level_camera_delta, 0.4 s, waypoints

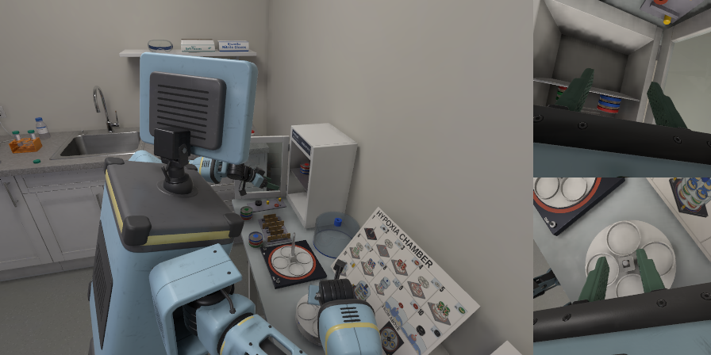R 189 735 578, 7 82 57, 99 2 -15, 37. L 41 682 1170, 77 52 35, -43 2 90, 72. Base. Camera 850, 1 49 87, 100 -2 0

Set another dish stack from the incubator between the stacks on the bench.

R500500500 L601452541500497501500 B500500500
